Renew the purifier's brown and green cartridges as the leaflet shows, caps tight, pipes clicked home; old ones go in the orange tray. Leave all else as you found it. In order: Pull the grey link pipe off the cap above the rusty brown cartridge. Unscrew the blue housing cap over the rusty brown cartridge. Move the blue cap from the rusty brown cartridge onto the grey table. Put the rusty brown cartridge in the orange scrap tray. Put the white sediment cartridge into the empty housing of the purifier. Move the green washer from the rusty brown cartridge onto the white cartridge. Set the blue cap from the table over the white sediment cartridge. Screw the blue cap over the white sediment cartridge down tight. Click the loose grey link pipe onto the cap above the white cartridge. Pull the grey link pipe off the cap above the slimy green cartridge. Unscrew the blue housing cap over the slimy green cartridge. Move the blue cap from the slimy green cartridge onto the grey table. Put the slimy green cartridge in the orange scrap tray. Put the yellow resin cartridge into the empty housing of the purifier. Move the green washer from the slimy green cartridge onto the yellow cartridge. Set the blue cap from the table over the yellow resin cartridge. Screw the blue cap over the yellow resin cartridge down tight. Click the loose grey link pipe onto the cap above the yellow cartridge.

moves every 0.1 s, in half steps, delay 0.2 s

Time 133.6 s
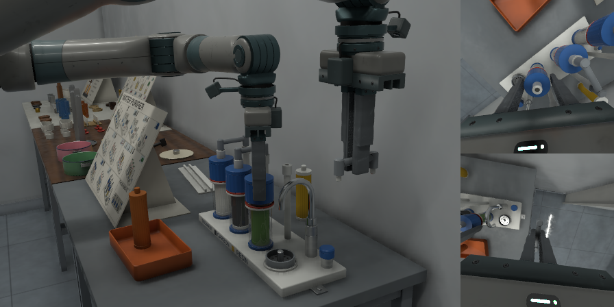C515 R544556420500600500543500410009e474479371 L511583472500600500525500597065e462518541

L498498500500632500500
L498498502500634500500e500502498
L498498502500634500500
L498498502500634500500
L496498500498632500500e498502502
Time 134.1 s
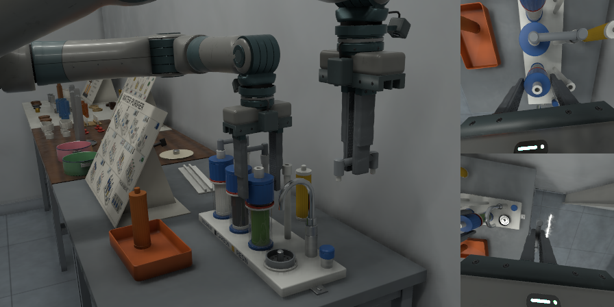C515 R544556420500600500543500410009e474479371 L511583472500600500594500533065e462517541

L496498500498634500500
L498498500498634498500
L498498500500634498500
Re502508508 L498498500500632498500e502500496
L498498500500632500500
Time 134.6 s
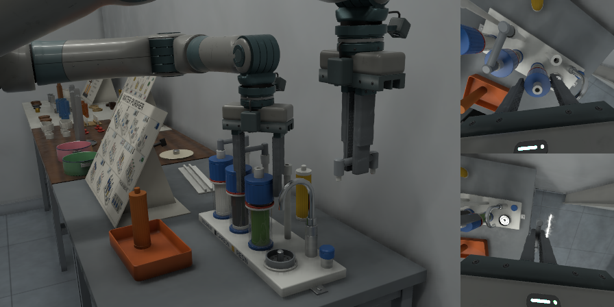C515 R544556420500600500543500410009e474479371 L511583472500600500580500440065e461518542

L498498500500634500500
L498498502500634500500
L498498502500634500500e500504498
Re506514506 L498498502500610500500
L496498500500568500500
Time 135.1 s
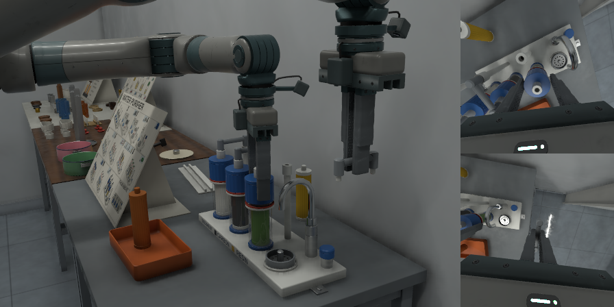C515 R544556420500600500543500410009e474479371 L511583472500600500496500400065e462518541

hold
hold
hold
hold
L498498502500500500460
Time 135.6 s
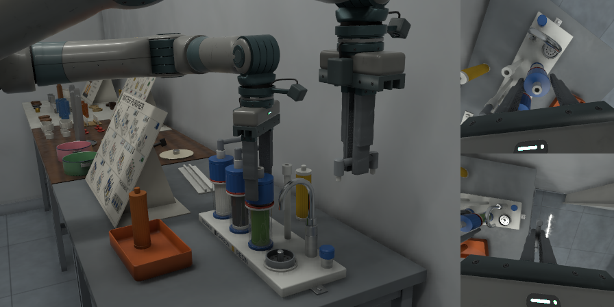C515 R544556420500600500543500410009e474480371 L511583472500600500457500409065e462518541

L498498502500500500460
L498498502500500500460
L498498500498500500490
L498498500500492500490
L498498500500456500490
L498498500500416500500e500500498
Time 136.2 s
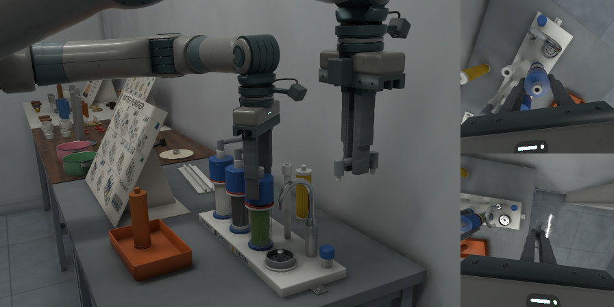C515 R544556420500600500543500410009e474480371 L511583472500600500458500409057e462518541

L498498500500386500500
L498498500500372500500
Re502508508 L498498500500368500500e500498498
L498498502500366500500
L498498502500366500500
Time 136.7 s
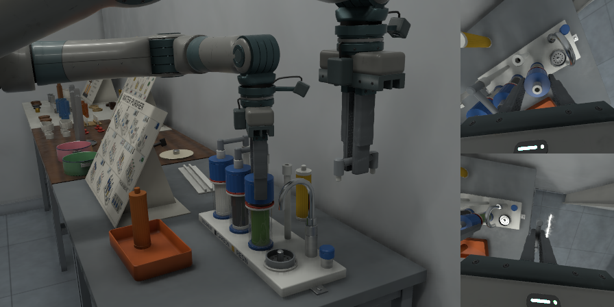C515 R544556420500600500543500410009e474480371 L511583472500600500523500403057e462518541

L498498502500366500500
L498498502500368500500e502502496
L498498502500368500500
L498498502500366500500
L498498502502366500500e500500496
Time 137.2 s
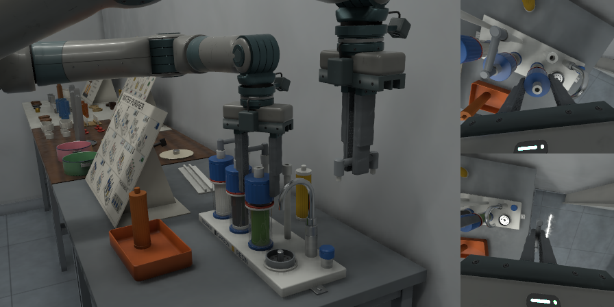C515 R544556420500600500543500410009e474479371 L511583472500600500593500464057e461517542

L498498502502366500500
L496498502500366500500
Re502508508 L496498502500366500500e502498494
L496498502500366500500
L496498502500368500500
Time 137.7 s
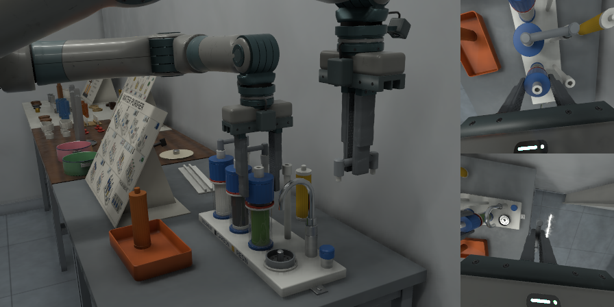C515 R544556420500600500543500410009e474479371 L511582472500600500582500557057e461517542

L496498502500368502500
L496498502500368502500e502496494
L496498502500366502500
L496498502500366502500
L496498500500366502500
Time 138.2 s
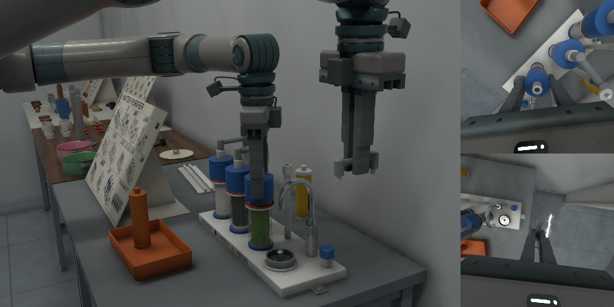C515 R544556420500600500543500410009e474479371 L511582472500600500499500600057e461516541

L496498500500366502500
L496498500500366502500e502502494
L496498500500366502500
L496498500500374500510
L496498500500410500508
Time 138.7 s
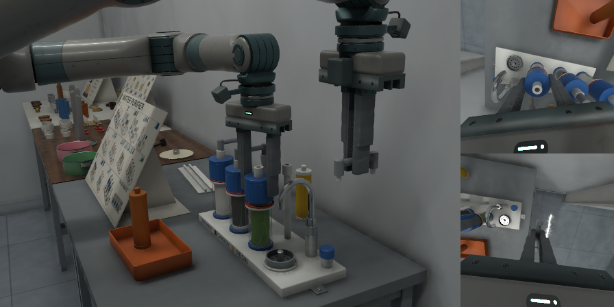C515 R544556420500600500543500410009e474479371 L511582472500600500416500555057e462516541

hold
hold
L498498500498502500500
L498498500498542500500e502498496
L498498502500584500500
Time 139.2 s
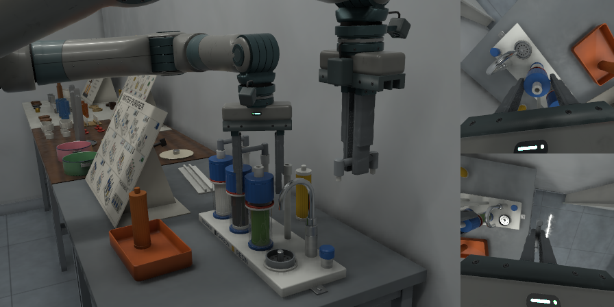C515 R544556420500600500543500410009e474479371 L511582472500600500400500509065e462517541

L498498502500616500500
L498496502500628500500
L498498500500632500500e503502492
L498498500500634500500
L498498500500634500500
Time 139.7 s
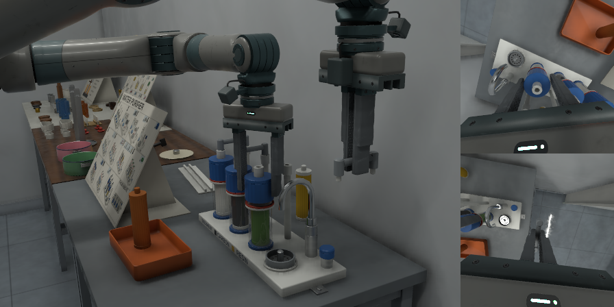C515 R544556420500600500543500410009e474479371 L511582472500600500427500569065e461517541

L496498500500634500500
L496498500500632500500
Re502508508 L496498502500632500500e502500496
L498498502500632500500
L498498502500634500500
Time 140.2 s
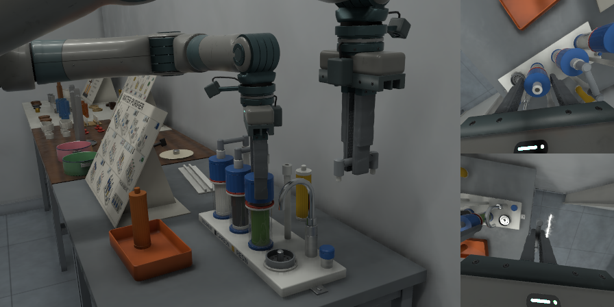C515 R544556420500600500543500410009e474479371 L511582472500600500516500599065e462517541

L498498500500634500500
Re502508508 L498498500500634500500e502502498
L498498500500634498500
L498498500500632498500
L498498500500632500500
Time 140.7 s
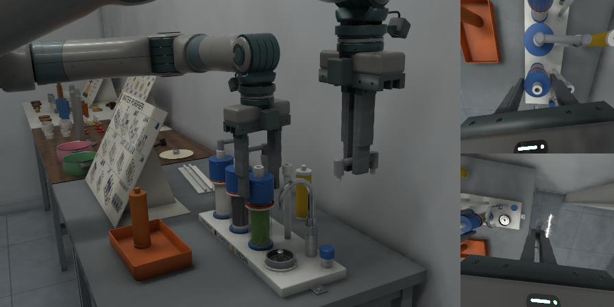C515 R544556420500600500543500410009e474479371 L511582472500600500591500542065e462517541

L498498500500632500500e500502498
L498498500500634500500
L498498502500634500500
L496498502500634500500
Re502508508 L498498502500634500500e500502498
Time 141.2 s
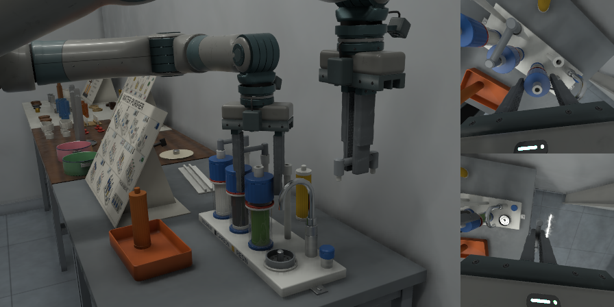C515 R544556420500600500543500410009e474479371 L511582472500600500586500449065e462517541

L498498500498632500500
L498498500498632500500
L498498500498632500500e500502498
L498498502500626500500
L498498502500590498500
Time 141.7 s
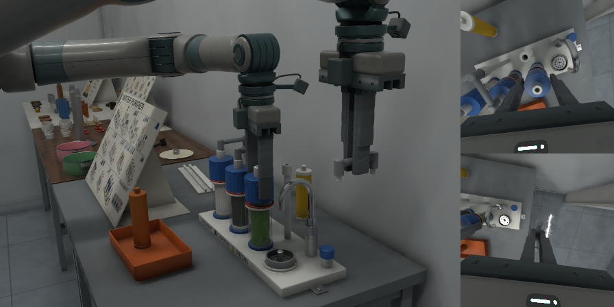C515 R544556420500600500543500410009e474479371 L511582472500600500506500400065e462518541

L496498500500550500500
hold
hold
hold
hold
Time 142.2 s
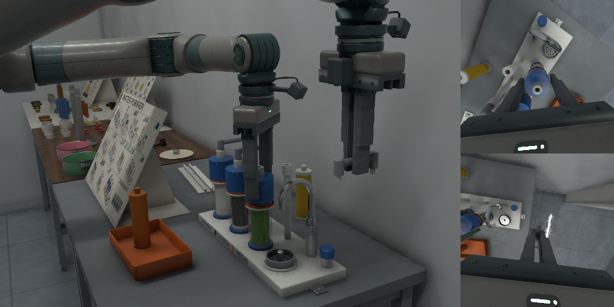C515 R544556420500600500543500410009e474479372 L511582472499600500457500410065e462517541

L498498500500498498460
L498498500500500498460
L498498502500500500460
L498498500500500500490
L498498500500476500490
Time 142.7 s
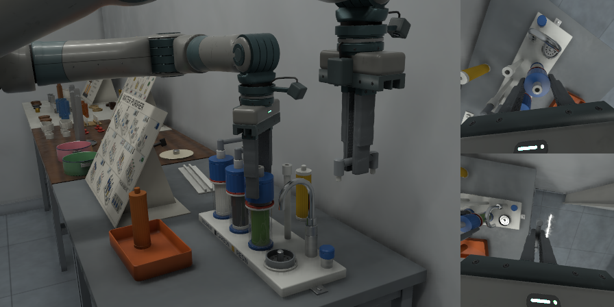C515 R544556420500600500543500410009e474479372 L511582472500600500457500410057e462518541

L498498500500434500490
L498498500500394500500e500500498
L498496500500374500500
L498496502500366500500
L498496502500364500500e502500496
L498496502500362500500
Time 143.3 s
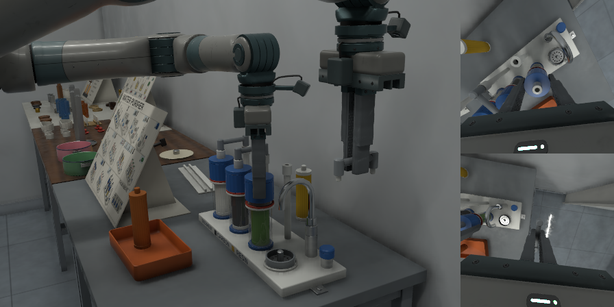C515 R544556420500600500543500410009e474479372 L511582472500600500515500401057e461517542

L498496502500362500500
L498496502500364500500e503496492
L498496502500364500500
L498496502500364500500
L498494502500362500500
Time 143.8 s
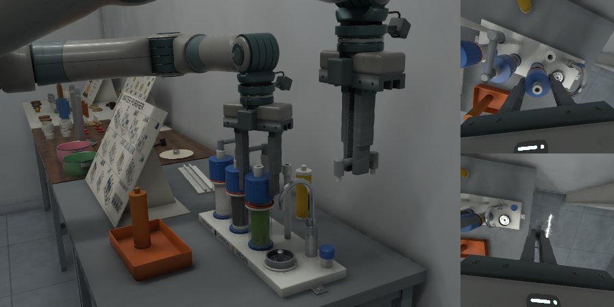C515 R544556419500600500543500410009e474479371 L511582472500600500591500459057e461517542

L498494502500362500500e503498492
L496494502500362500500
L496494502500364500500
L496494502500364502500e502496494
L496494502500364502500
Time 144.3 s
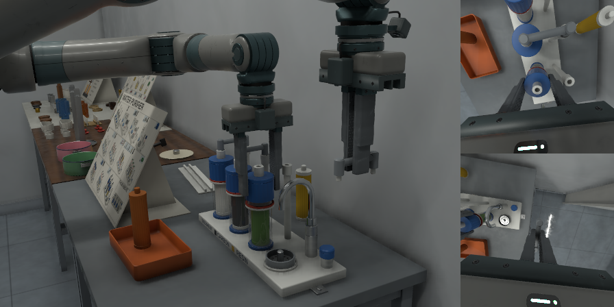C515 R544556420500600500543500410009e474479371 L511582472501600500584499555057e461517542

L496494502500362500500
L496494502500362500500
L496494502500362500500e503498492
Re506512506 L496492500500364500500
L496492500500364500500
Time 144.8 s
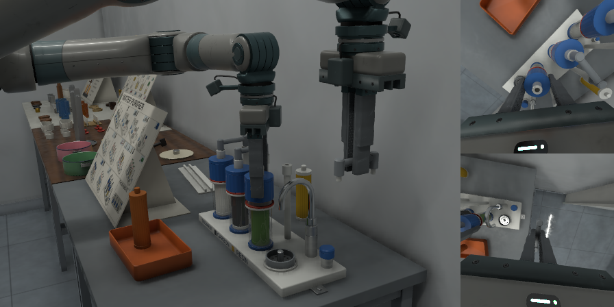C515 R544556420500600500543500410009e474479371 L511582472500600500499500600057e462516541

L496492500500364500500
L496492500500362500500e502494494
L496492500500386500500
L498494500500430500500
L498500500498468500500
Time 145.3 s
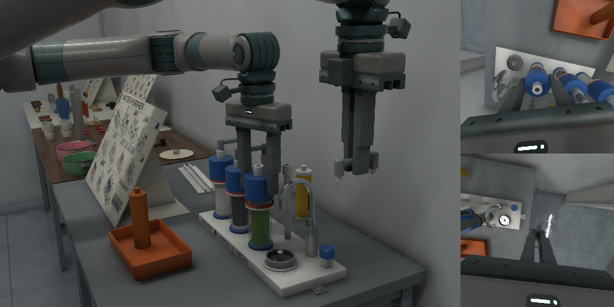C515 R544556420500600500543500410009e474480371 L511581472500600501416499554057e462515541

hold
hold
hold
L496490502
L496482502
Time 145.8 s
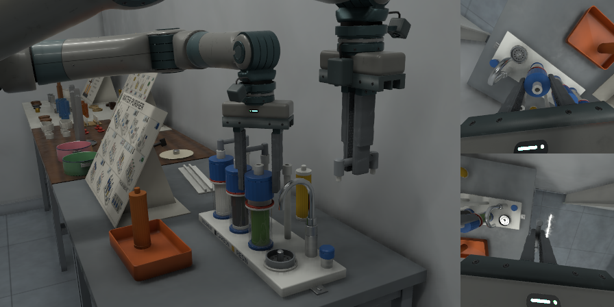C515 R544556420500600500543500410009e474480371 L511581472500600500406500534057e461515541

L498468502
L498454500
L498436500
L496424504
L492418525
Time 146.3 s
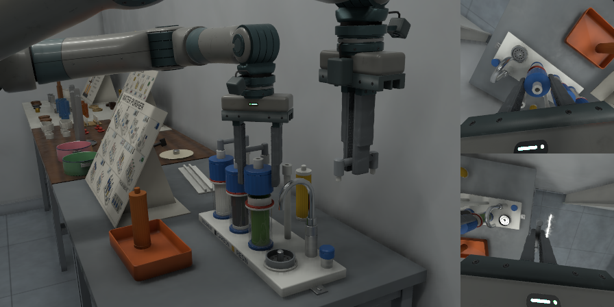C515 R544556420500600500543500410009e474480371 L511576472500600500406500534057e461512541

L487416547
L481422577
L474430600e467466574
L471438614e457468587
L470446622
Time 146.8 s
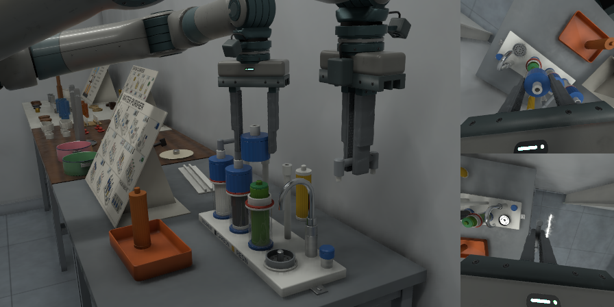C515 R544556420500600500543500410009e474480371 L509559480500600500406500534057e457503550

L470454624
L470462624
R498498500 L468476626
L468492626
L470518624e439520582
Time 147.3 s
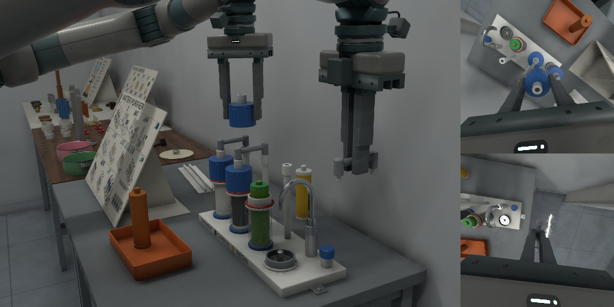C515 R544556420500600500543500410009e474480371 L503549506500600499406500534057e446500570

L471542618e441530576
L475568606e444538568
L476588592e450550559
L481602575
L482612565
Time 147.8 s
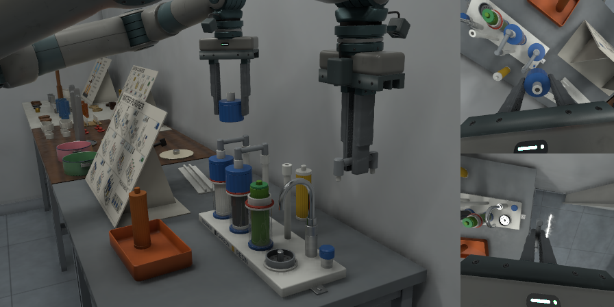C515 R544556420500600500543500410009e474480371 L498557531500600499406500534057e433506586

L485616555
L485620551
L487620545
L488618539
L490606529e487544509
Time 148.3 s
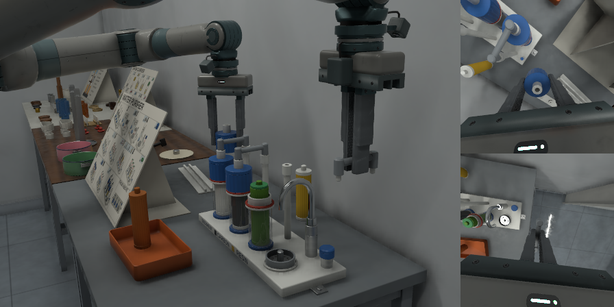C515 R544556420500600500543500410009e474480371 L494581544499600500406499534057e425519594

L493590518e494536502
L495566508
L498544502
hold
L498508498
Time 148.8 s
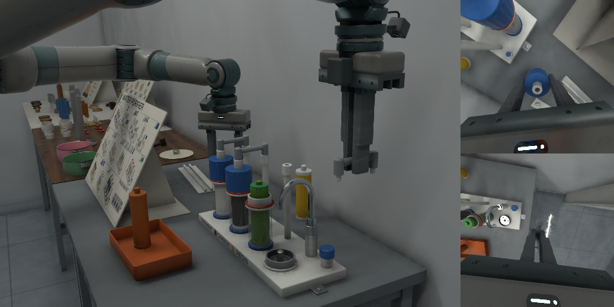C515 R544556420500600500543500410009e474480371 L493601549499600500406500534057e422527596

L498500498
hold
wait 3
L500496496
hold
hold
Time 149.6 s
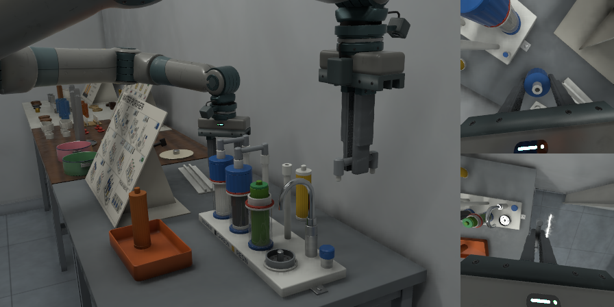C515 R544556420500600500543500410009e474480371 L493604549500600500406500534057e422528596

hold
L498498498
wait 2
L498508498
L498518498
L498534498
L498544498
